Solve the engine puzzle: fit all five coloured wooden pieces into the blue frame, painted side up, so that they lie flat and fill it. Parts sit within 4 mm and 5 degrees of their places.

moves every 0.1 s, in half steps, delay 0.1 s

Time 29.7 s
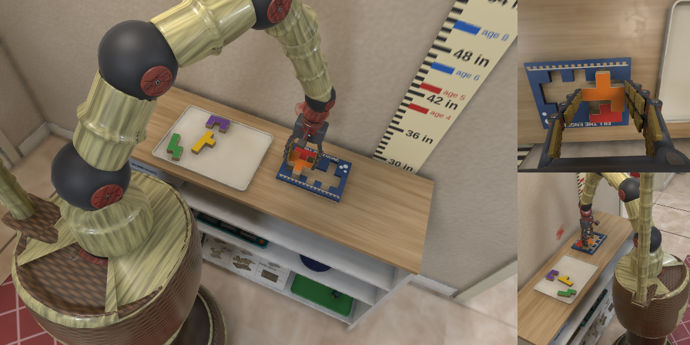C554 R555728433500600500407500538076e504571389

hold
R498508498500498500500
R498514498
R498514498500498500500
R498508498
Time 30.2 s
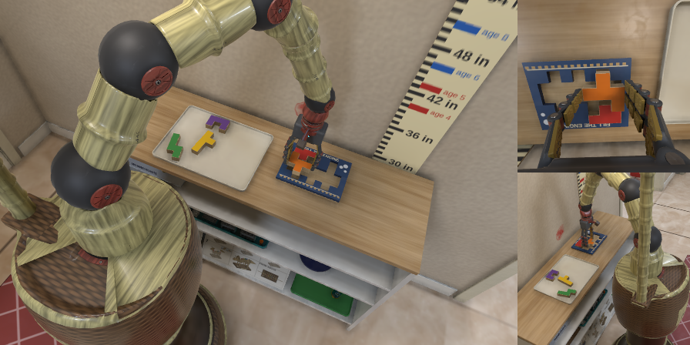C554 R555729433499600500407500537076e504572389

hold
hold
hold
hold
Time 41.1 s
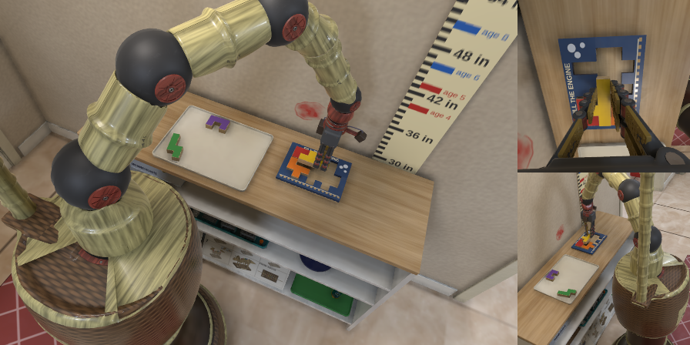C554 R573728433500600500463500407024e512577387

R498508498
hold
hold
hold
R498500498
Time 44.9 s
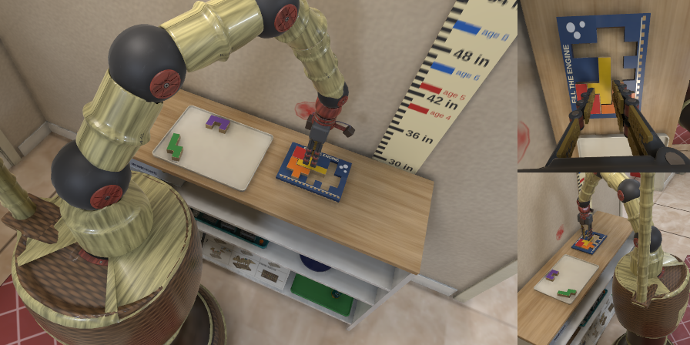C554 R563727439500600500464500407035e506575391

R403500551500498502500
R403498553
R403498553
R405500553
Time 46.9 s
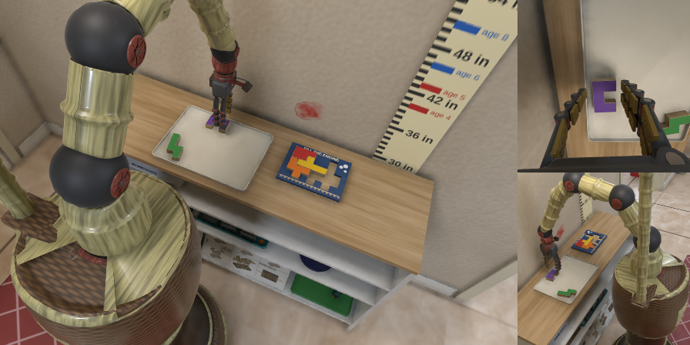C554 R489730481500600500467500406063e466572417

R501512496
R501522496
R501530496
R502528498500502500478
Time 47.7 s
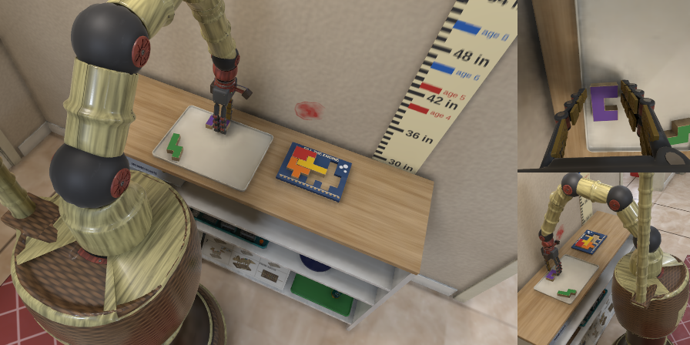C554 R489737480500600500466500406061e467577419

R499500496
hold
hold
hold
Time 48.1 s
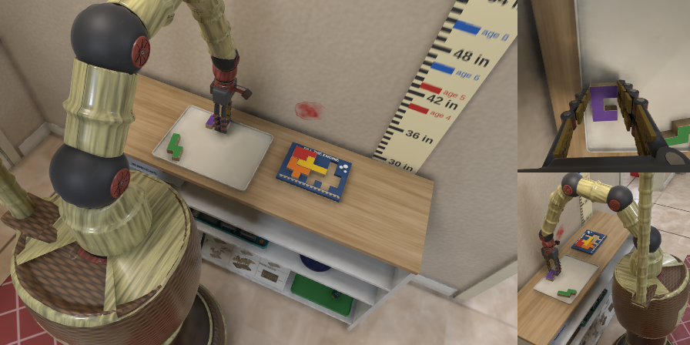C554 R489737480500600500466500406050e467578419

R500472498
R501448496
R513434490
R527444478
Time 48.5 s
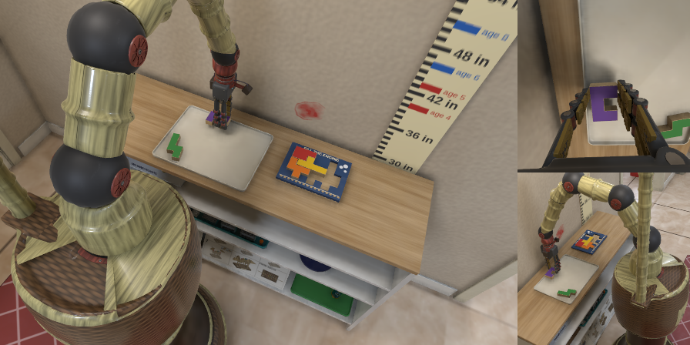C554 R490729479500600500466500406050e466571416

R547464466
R564486456
R577500446
R586502440500502500500
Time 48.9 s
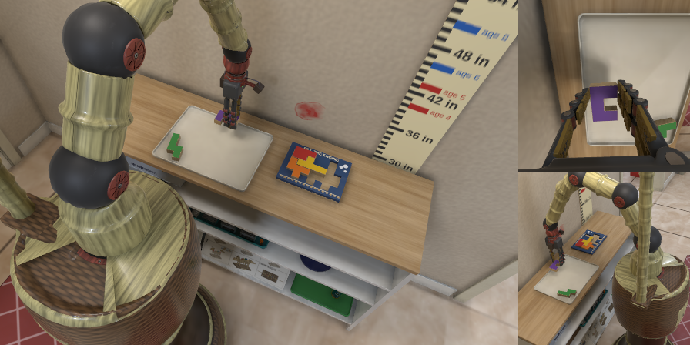C554 R502725472499600500466500406050e473567410

R589500436
R591500434
R589498434500502498500
R589500436
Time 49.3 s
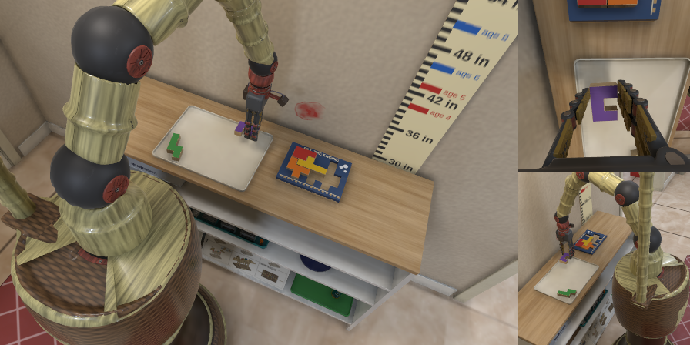C554 R521725459499600500465500406050e484567403

R589500436
R589500436
R589500436500502500500
R590500438
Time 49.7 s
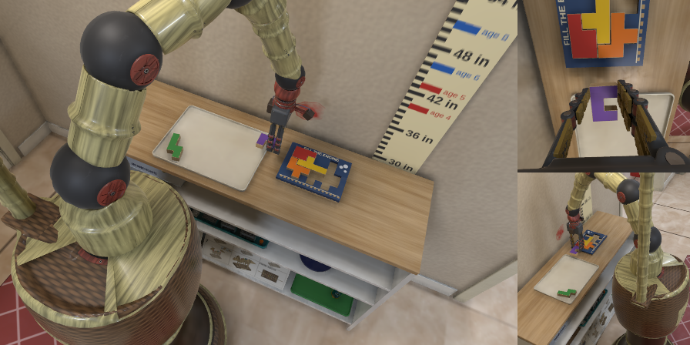C554 R537725448499600500464500407050e491568397

R590500438500502498500
R587500436
R587500436
R586500438500502498500
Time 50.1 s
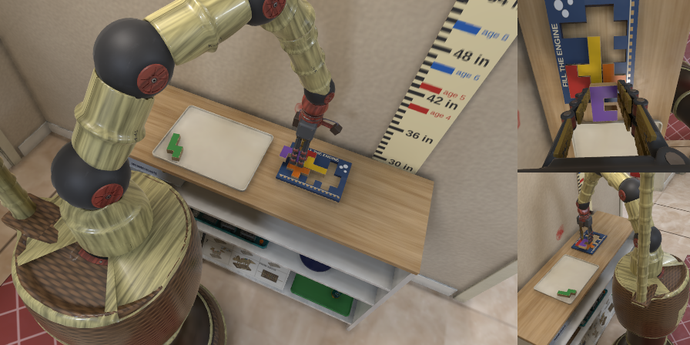C554 R559725433499600500463500407050e504571388

R578498444
R567500449
R553504462
R540508470
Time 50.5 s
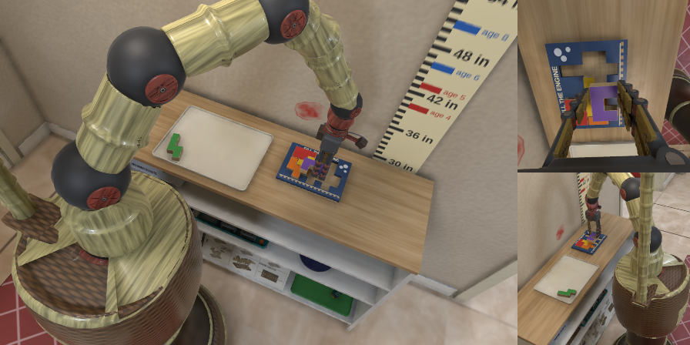C554 R574725423500600500462500407050e512574382

R525510480
R514510488
R505506493
R502502498500500500500
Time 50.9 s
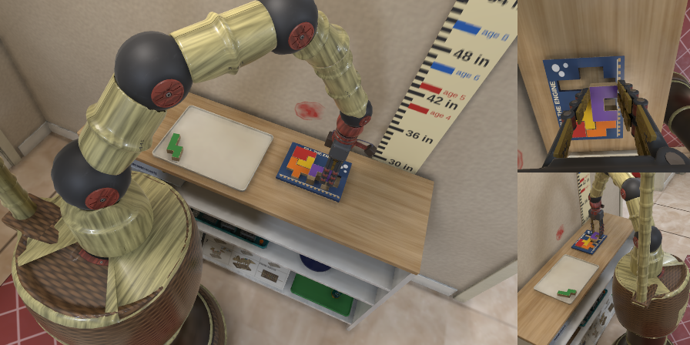C554 R578727421500600500462500407050e515576380

R498498498
hold
R498500498
R498506498
R498512498
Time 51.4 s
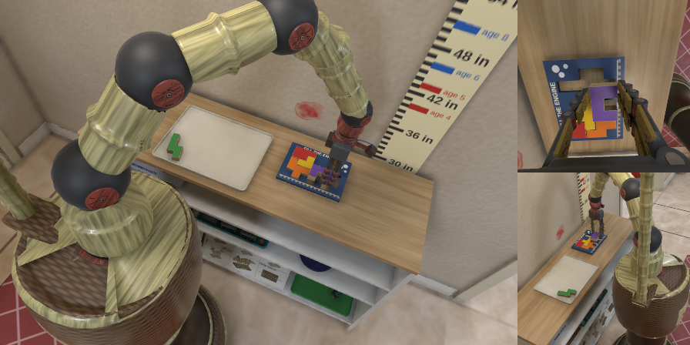C554 R578727421500600500462500407050e515577380

R498514498
R498510498
R498504498
hold
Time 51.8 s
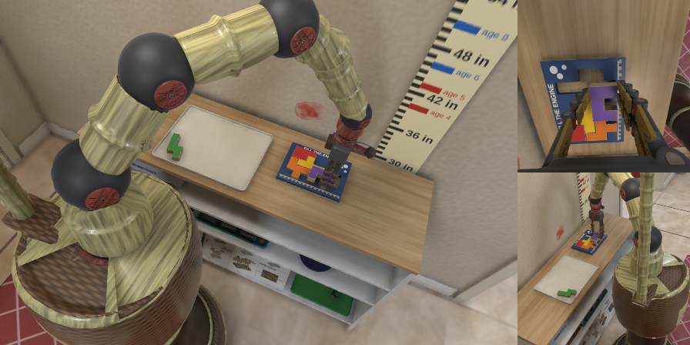C554 R578730421500600500462500407050e516578381

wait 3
R497502496
R497506496
R496510499
R498512498
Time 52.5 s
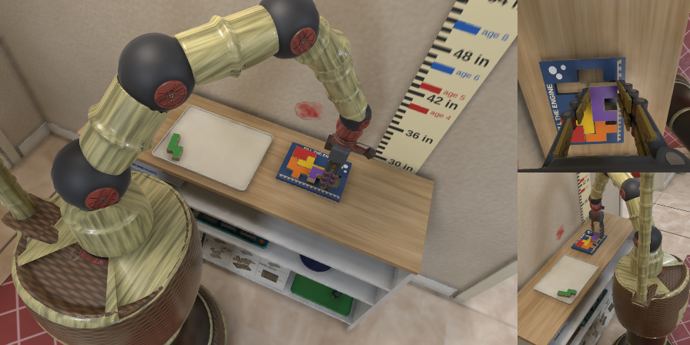C554 R578731420500600500462500407050e516579381

R498512498
R498512498
R498510498
R496510499
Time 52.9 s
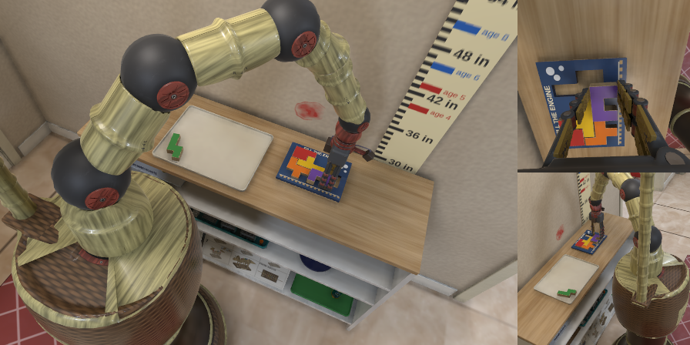C554 R578733421500600500462500407050e517581382

R496500499
hold
hold
hold
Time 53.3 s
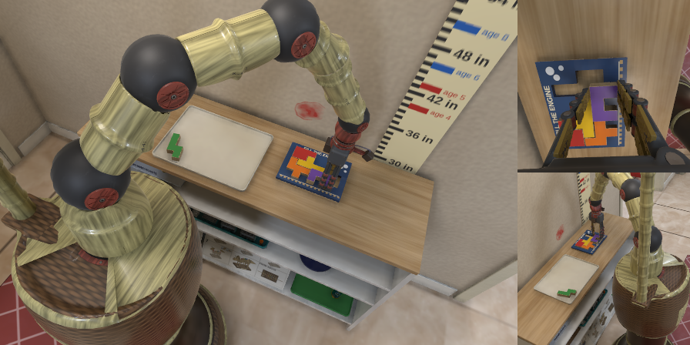C554 R578733421500600500462500407050e516581382

hold
hold
R500498498
R500496498
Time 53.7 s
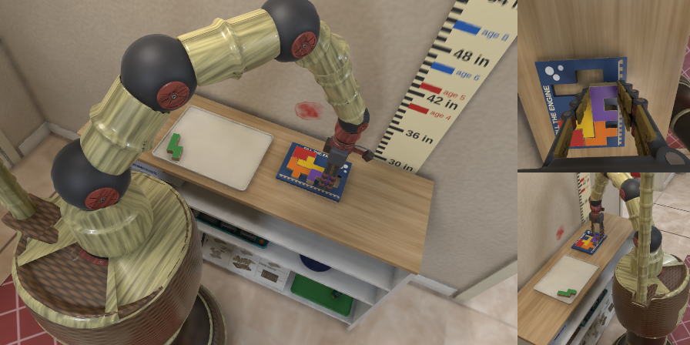C554 R578733421500600500462500407050e516581381

hold
hold
R498500498
R498504498
R498510498
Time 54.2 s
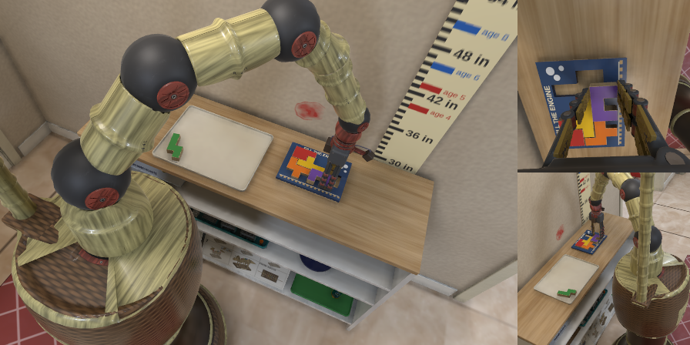C554 R578733421500600500462500407050e517581381

R497512496
R498500498
hold
hold
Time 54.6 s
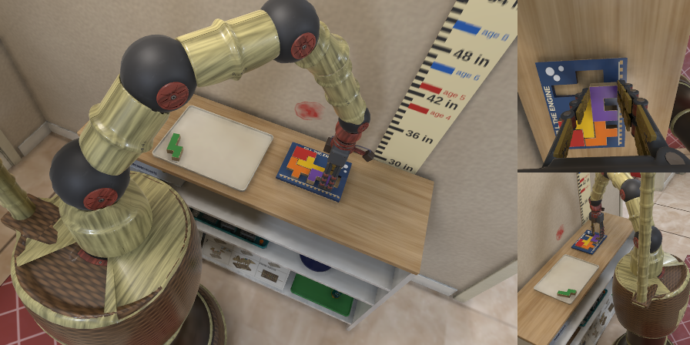C554 R578733421500600500462500407050e517581382

hold
R495500497
hold
R497500496
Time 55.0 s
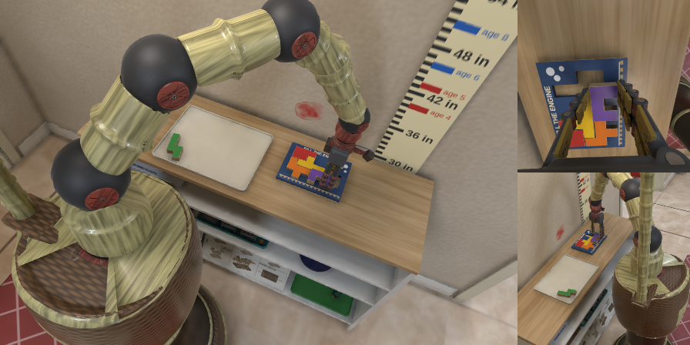C554 R578733421500600500462500407050e517581381

R498498498
R498496498
hold
R498500498
R498506498
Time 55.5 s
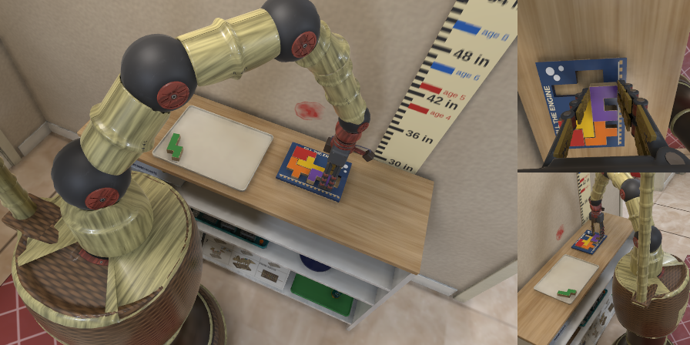C554 R578733420500600500462500407050e516580381

R498510498
R496500499
R498500498
hold
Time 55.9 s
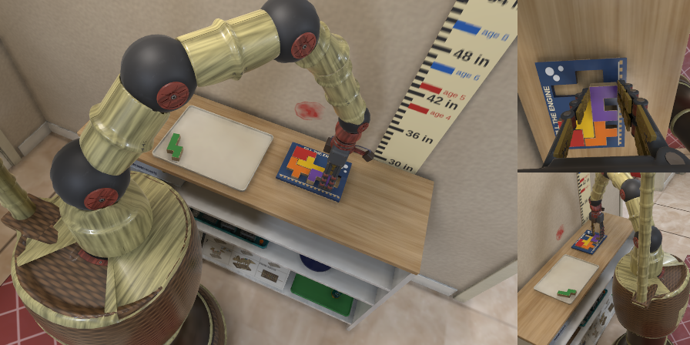C554 R578733420500600500462500407050e517581381

hold
hold
hold
hold
hold
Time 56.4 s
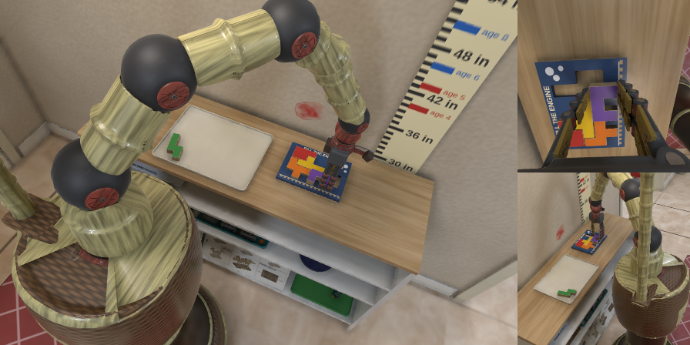C554 R578733420500600500462500407050e517581381

R500496498
hold
hold
R496502499
R496508499
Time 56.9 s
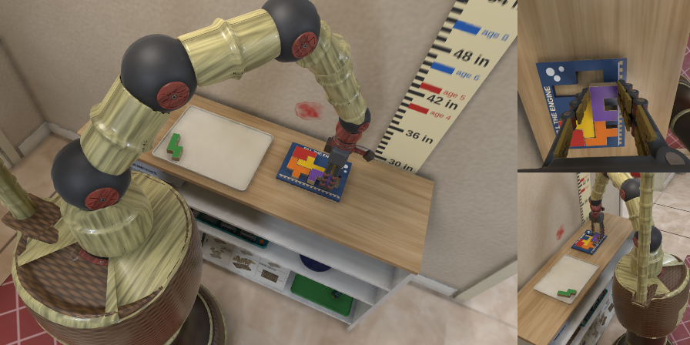C554 R578733420500600500462500407050e517581381

R496512499
R496500499
R498500498
hold
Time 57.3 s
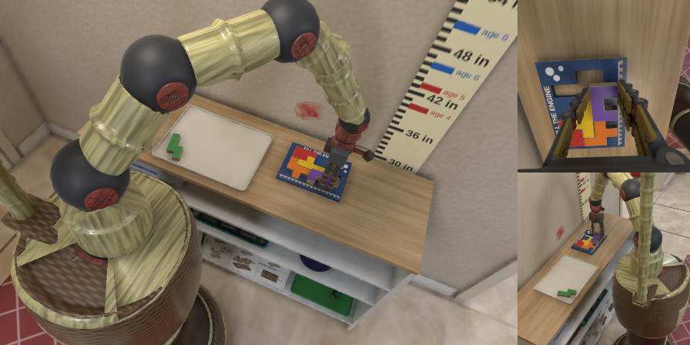C554 R578733420500600500462500407050e517581382

hold
hold
hold
hold
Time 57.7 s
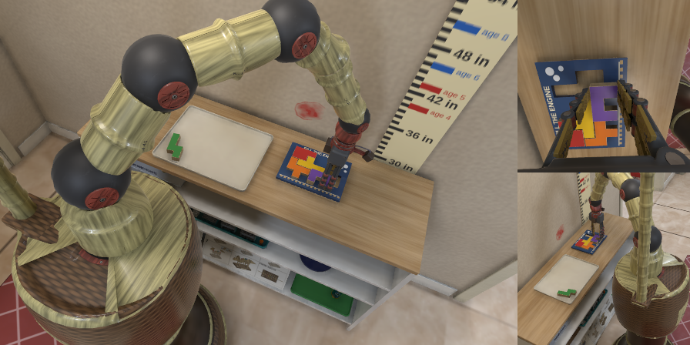C554 R578733421500600500462500407050e517581381

R498502498
R498506498
R498510498
R497510496
R498508498
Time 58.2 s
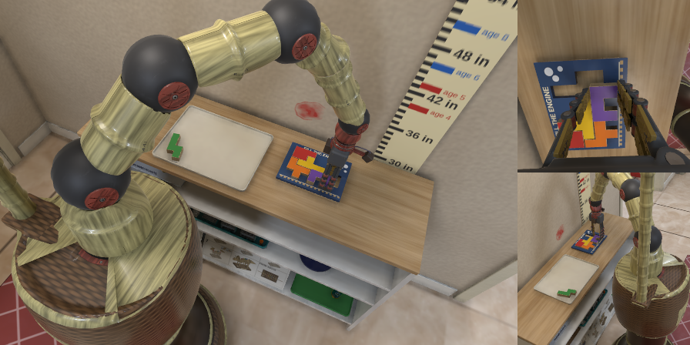C554 R578735421500600500462500407050e517582382

R498502498
hold
hold
hold
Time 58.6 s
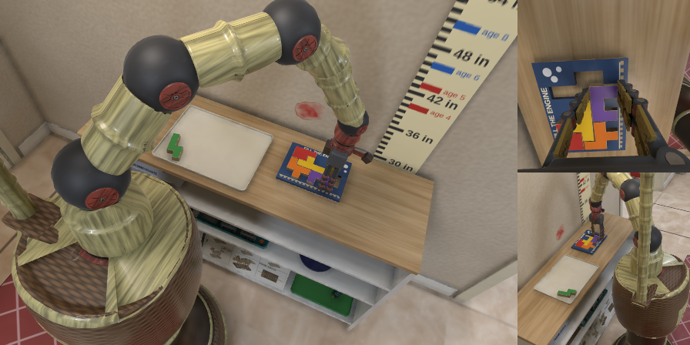C554 R578735420500600500462500407050e517582382

hold
R496500499
hold
R494498499
R496498499
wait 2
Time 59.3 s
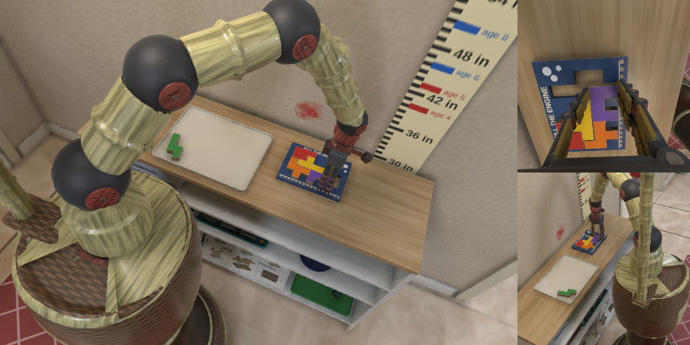C554 R578735421500600500462500407050e517582382

R498500498500500500510
R498500498500500500507
hold
hold
hold
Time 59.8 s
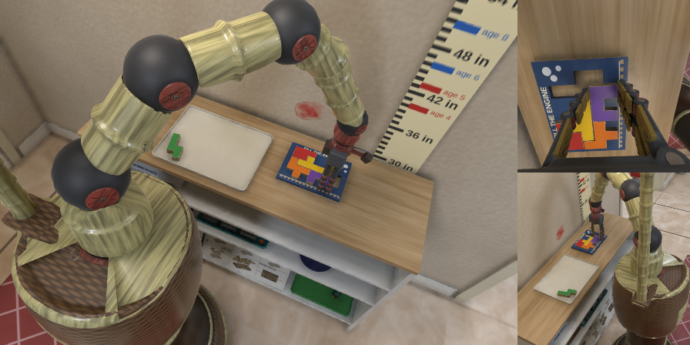C554 R578735421500600500462500407057e517582382

hold
R498492498
R498474498
R492460499502502500500
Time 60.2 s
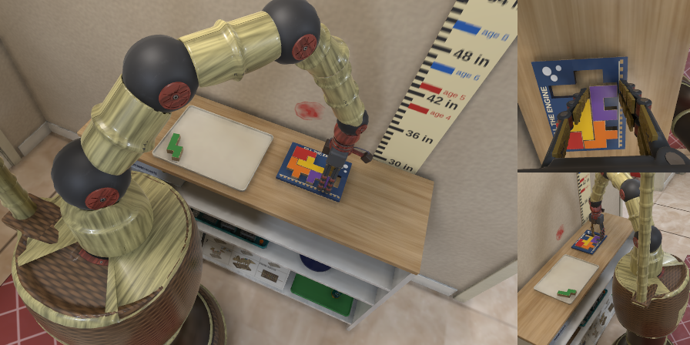C554 R578734421500600500462500407057e516581382

R476460504502506500500
R457470509500512500481
R436486518498518500500
R419496525500524500500
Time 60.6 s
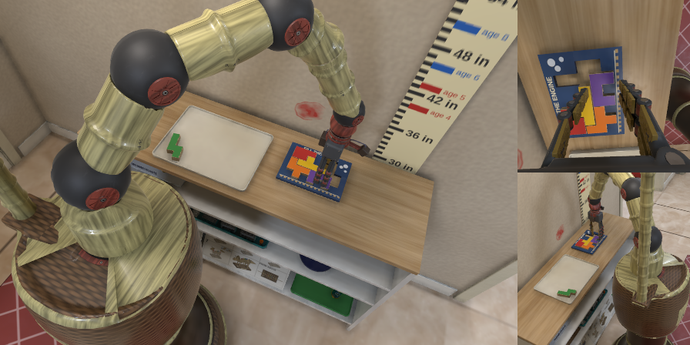C554 R570727423500600500455500411057e511574382

R401500529500528500500
R391498531500530502500
R387500531500532502500
R387500531500534502500
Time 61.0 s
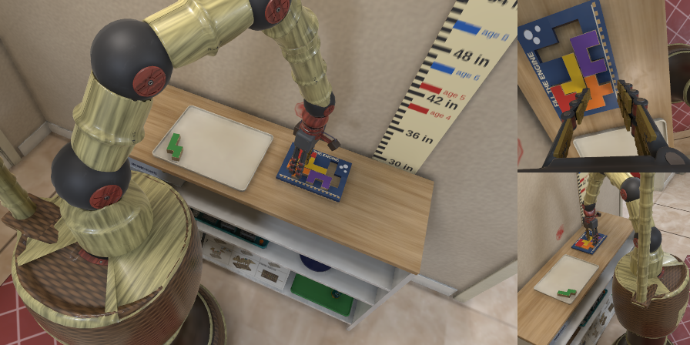C554 R549727429501600500437500422042e500568387

R387500531500534500500
R387500531500532502500
R387500531500532502500
R388500533500532502500
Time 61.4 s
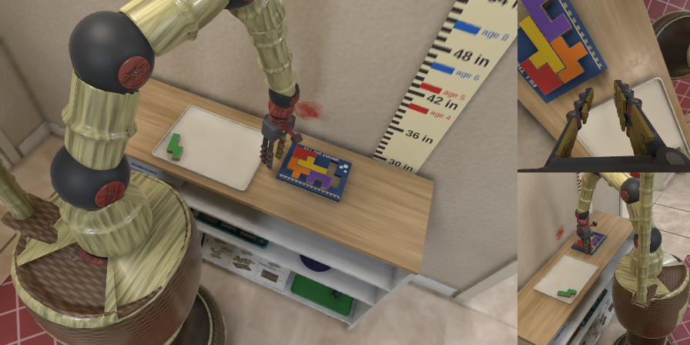C554 R526727436501600500421500439038e488564392

R388500533500532502500
R390500533502532502500
R389502531502534502500
R389500531500534500500
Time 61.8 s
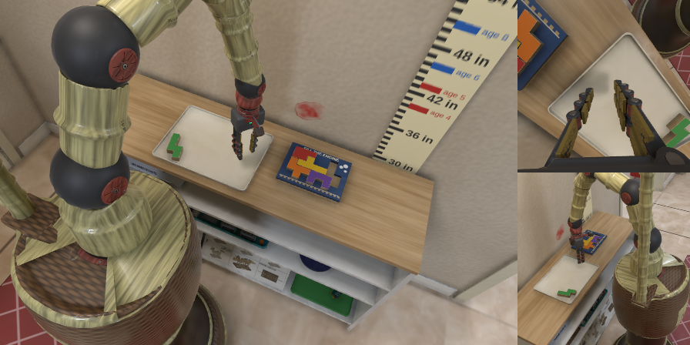C554 R503727443501600500409501459038e476561398

R390500533500532500500
R390500533500532502500
R390500533500532502500
R390500533500534502500
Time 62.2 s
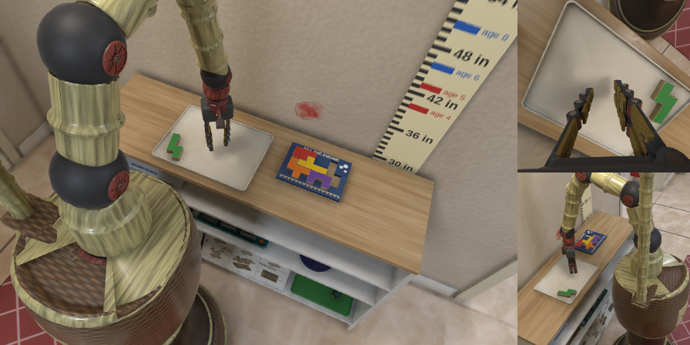C554 R480727450501600500402501482038e462560403

R389500531500534502500
R393502530500532502500
R405502529502528502500
R420504522502524502500
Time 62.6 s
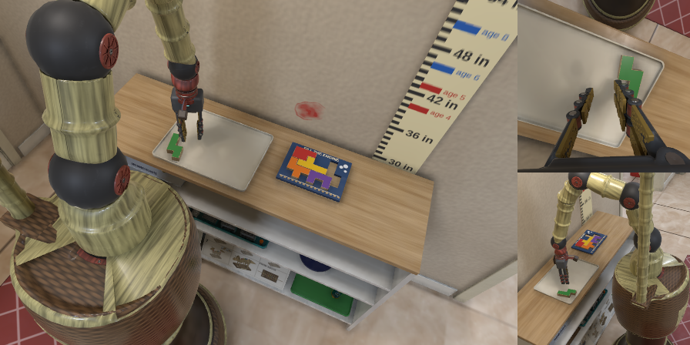C554 R461727456501600500400501502038e451560406

R438508518500518502500
R453512513500514502500
R471514508500510502500
R484512502
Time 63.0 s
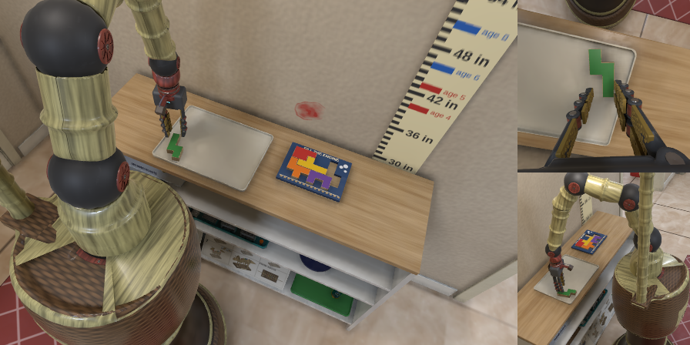C554 R448729460501600500401501515038e442563410

R494506499
hold
hold
hold
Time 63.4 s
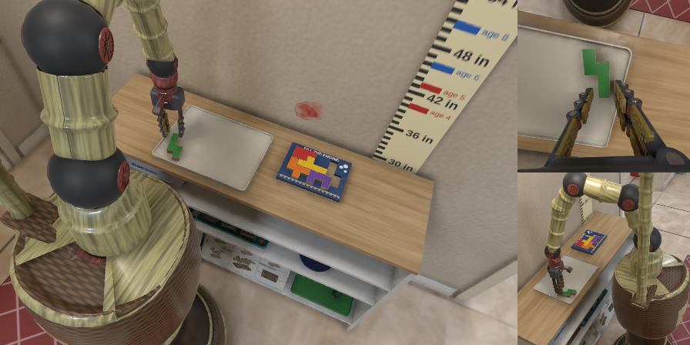C554 R447730460500600500401500516038e442563410

hold
hold
R502502498
R504502497
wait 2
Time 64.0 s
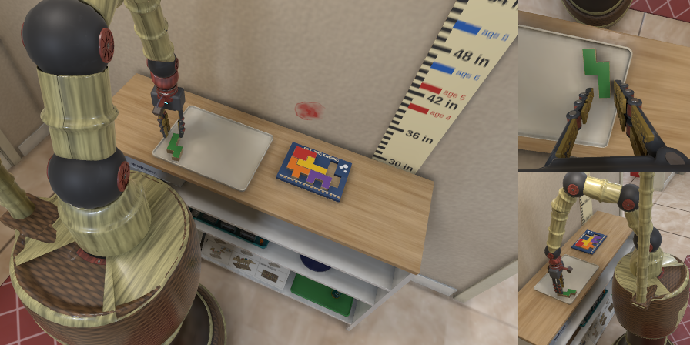C554 R447730460500600500401500516038e442563411

hold
R497510496500502500500
R495520497
R497530496500502500500
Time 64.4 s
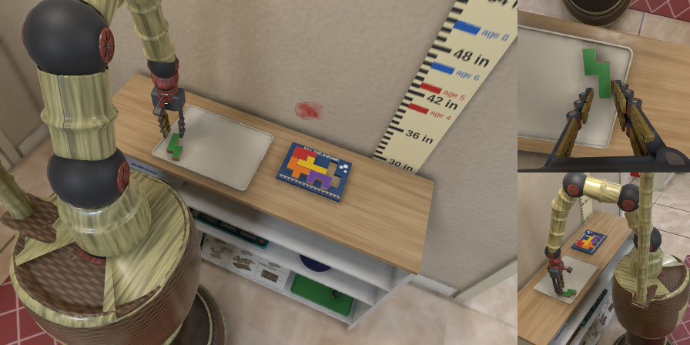C554 R447732460500600500401500516038e442564411

R500528498502502500477
R499524496
R500512498
hold
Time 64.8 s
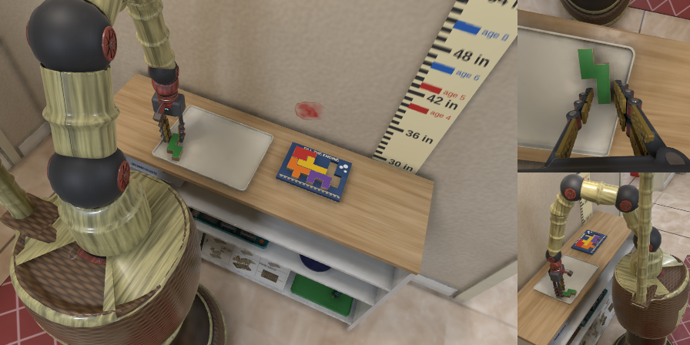C554 R447737460500600500402500517038e442568414

hold
hold
hold
hold
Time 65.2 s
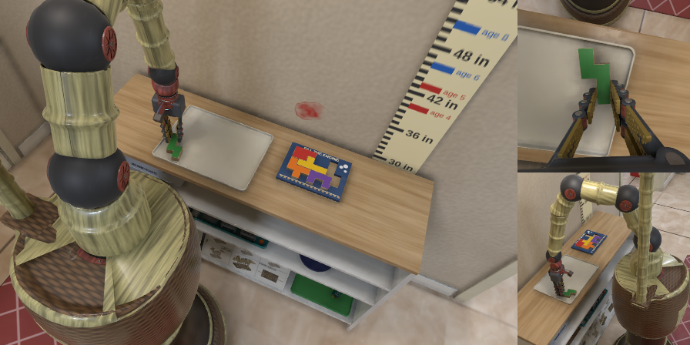C554 R447737460500600500402500517025e442568414

R500502498
hold
hold
R502476498
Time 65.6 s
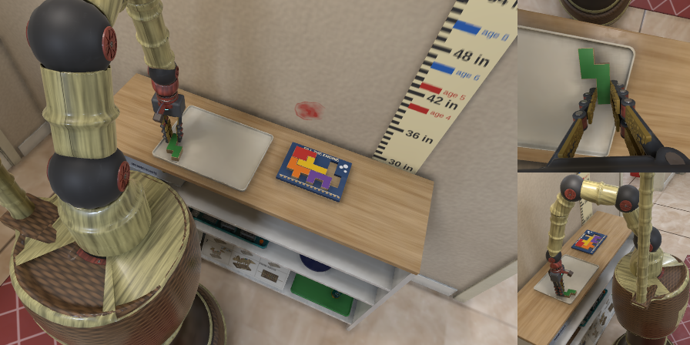C554 R447737460500600500402500517024e442569414

R504450497
R517434495500500500500
R535440489
R559464487498502500500
